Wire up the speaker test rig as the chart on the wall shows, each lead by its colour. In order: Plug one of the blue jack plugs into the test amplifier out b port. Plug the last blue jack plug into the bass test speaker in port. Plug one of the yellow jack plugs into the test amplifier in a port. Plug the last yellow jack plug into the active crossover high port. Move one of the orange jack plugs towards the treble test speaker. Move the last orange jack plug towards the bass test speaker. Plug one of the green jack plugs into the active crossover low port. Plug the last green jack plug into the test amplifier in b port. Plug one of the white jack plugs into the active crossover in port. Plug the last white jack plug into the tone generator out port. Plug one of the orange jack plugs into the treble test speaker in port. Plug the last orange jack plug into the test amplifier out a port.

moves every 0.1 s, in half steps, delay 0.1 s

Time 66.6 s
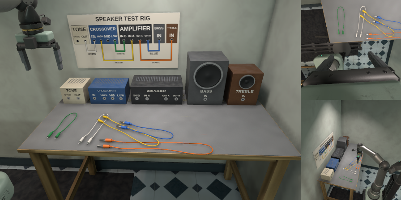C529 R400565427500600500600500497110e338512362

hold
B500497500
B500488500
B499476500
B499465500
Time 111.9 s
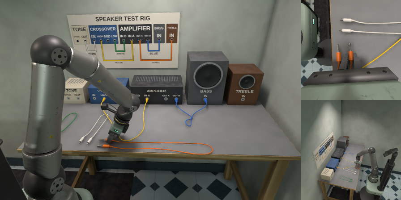C529 R446654432450587504508501600014e431538385

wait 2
R500494500
R503484499
R511468505500502500500
R524456511502508501500
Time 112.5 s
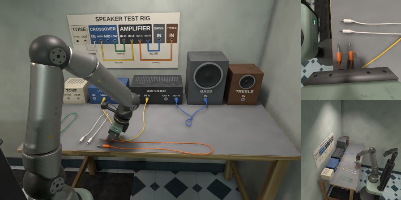C529 R447652432450587504509501600014e430537383

R546456520500518500500
R573462530500528500500
R599474542500542500500
R618488549500554500500
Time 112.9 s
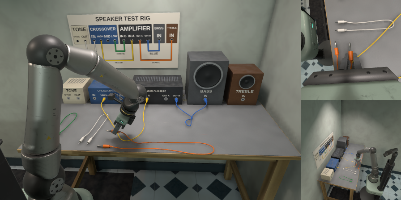C529 R460643437452587513526500597014e433538384

R629496551500560500500
R632500546501562498500
R633502533501564498500
R632502520501566498500
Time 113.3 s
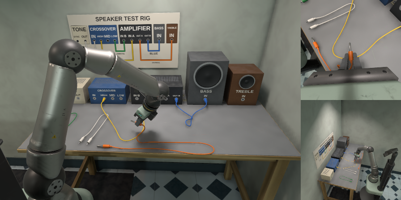C529 R488642448462587532565501576014e444544392

R634500502501566498500
R632500490501564498500
R634502476501564498500e536522514
R632502468501566498500e535524513
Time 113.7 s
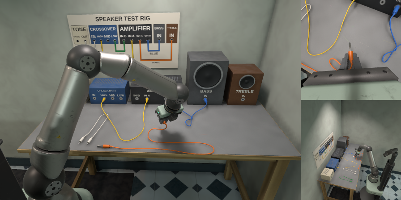C529 R517642448481587546593501536014e453549395

R631500458500566500500e537524509
R632500454500566500500
R631502451501564498500
R629502450499564497500
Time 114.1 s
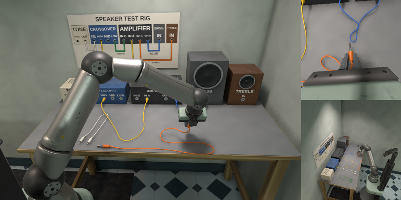C529 R546642439505587550599501488014e462555397

R632502449499566497500
R629506454499564497500
R624514465500558500500e556566524
R618522478500550500500e560580524
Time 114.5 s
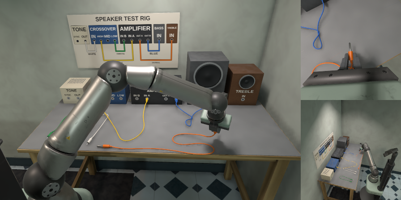C529 R574642429528587541583500444014e473567401

R610534499499536497500e566588516
R600538514499524497500e569596504
R581540521501512498500e563592495
R558534520
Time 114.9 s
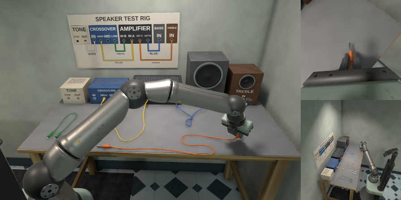C529 R597650429536587533567500425014e488587402

R535522515
R518514509
hold
hold
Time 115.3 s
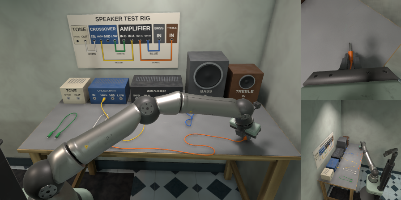C529 R604654432537587533566500425014e493595400

R500502500
hold
hold
R500500500
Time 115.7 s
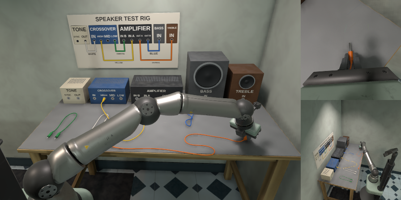C529 R604654432537587533566500425014e493595400

R500500500500500500512
hold
hold
hold
R498496499
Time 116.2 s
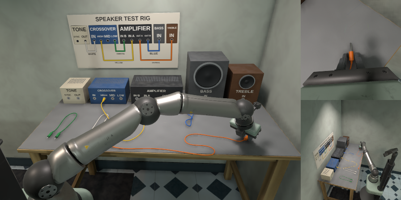C529 R604654432537587533566500425026e493595400

R495490497
R488478492
R481466488500498500500
R467464488500492500500
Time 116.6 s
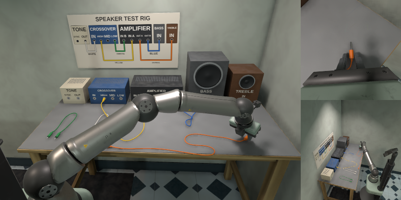C529 R601650430537587534567500426026e490590400

R449474491500482500500
R424484497500470500500
R401494499500458500500
R380498502499450502500e443422490
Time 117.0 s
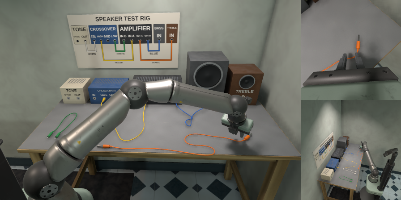C529 R585646429530586541581500442026e480574400

R368500499499444502500e440428486
R361500502499440502500
R362500497499440502500
R362500497499440502500
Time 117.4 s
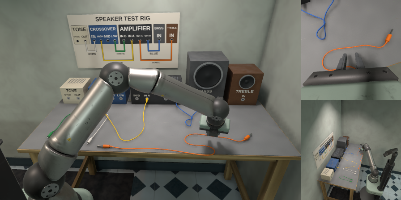C529 R556646429510586549598500481026e467558395

R360500496499440502500
R360500496499440502497
R361500494499440502500e448462481
R359500493499440502500e447464483
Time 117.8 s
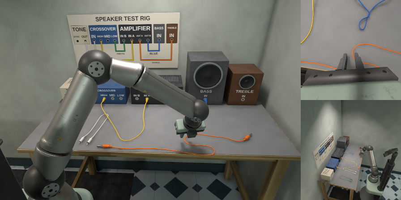C529 R525646428488587548597499526023e456548389

R361498492499440502500e447466478
R363496491499440502500
R363496491499440502500
R363494491499440502500
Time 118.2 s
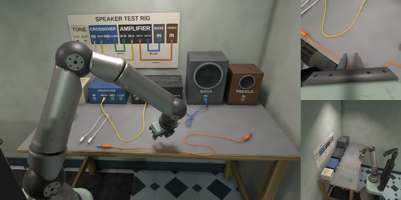C529 R494645426468587538576500565023e444541383

R363492491499440502500
R366494490499440502500
R367494489500440500500
R379494489500446500500
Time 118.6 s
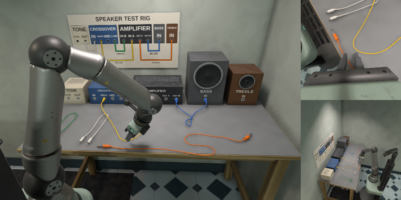C529 R465644424454587520539499592023e432536376

R397494491497454501500
R425496495497464501500
R451496495500476500500
R474498496500488500500
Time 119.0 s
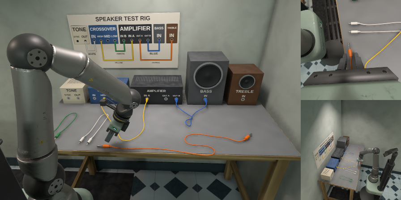C529 R447643422451587506513500599023e425534371

R490498501499496502500
R499500502
hold
hold
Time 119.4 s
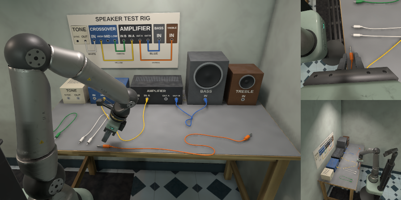C529 R446643422450587505511500599023e425534371

R500506500
R500512500500498500500
R500524500500496500500
R500534500
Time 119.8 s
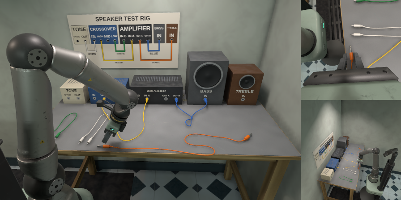C529 R446646422450587504509500600023e426534373

R500538500500498500500
R500536500
R502526501
R500516500
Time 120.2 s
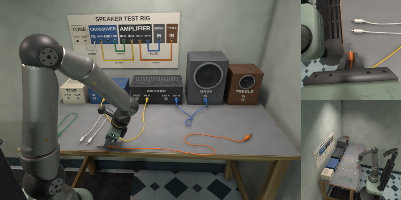C529 R446653422450587504508501600023e430536378

R500508500
R500502500500500500477
hold
hold
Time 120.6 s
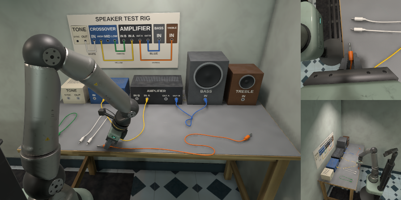C529 R446654422450587504509501600014e430536379

hold
R500498500
R500492500
R502482501
R513466509500504500500
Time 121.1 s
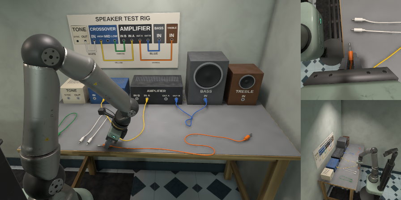C529 R446652422450587504509500600014e429536378

R529454521500510500500
R557456541500524500500
R584464561500540500500
R614478575500556500500
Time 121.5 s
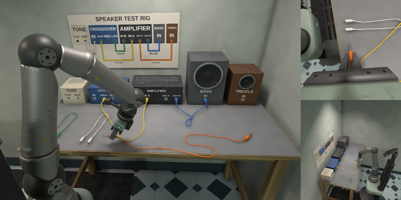C529 R458643431452587513526501596014e431536379

R632490579501568498500
R638498569501576498500
R641500554503578499500
R642502531503580499500e537522531
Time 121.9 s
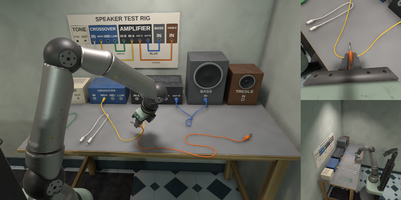C529 R487642446465587536573501569014e441542388

R641502509501580498500
R641500491499580497500
R641500476500580500500
R639502468500578500500
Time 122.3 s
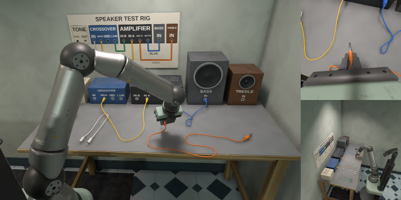C529 R518642445491587549599501516014e448546392

R642502460499578497500
R638502458499580497500
R636504461501578498500e532536535
R630510479501568498500
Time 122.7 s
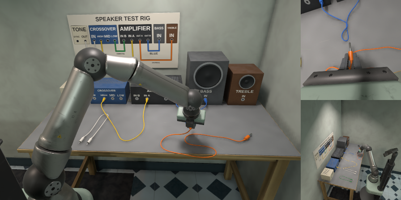C529 R548642437520587546591501458014e456552397

R623518500499556497500
R614524525499540497500
R605530548500524500500
R598532562500512500500
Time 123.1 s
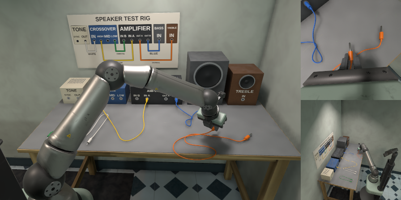C529 R573647442533587537574501433014e469568408

R593532566
R577530558
R558526547
R536516530
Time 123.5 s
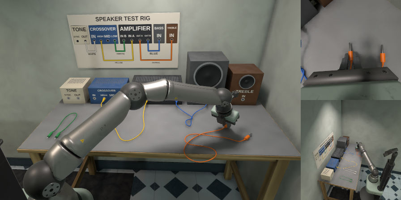C529 R590653454533587536573500431014e484590410

R519510515
R506504506501500498500
R502504501
hold
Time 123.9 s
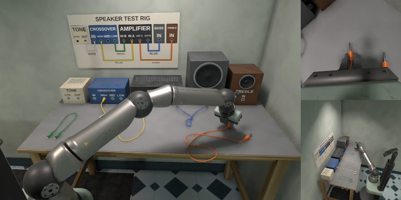C529 R592654456534587536573500431014e486594410

hold
R500500500
R500500500500500500512
hold
hold
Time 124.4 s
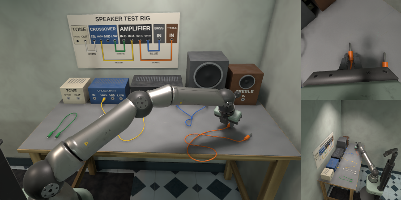C529 R592654456534587536573500431026e486594410

hold
R500498500
R497492498
R494484494
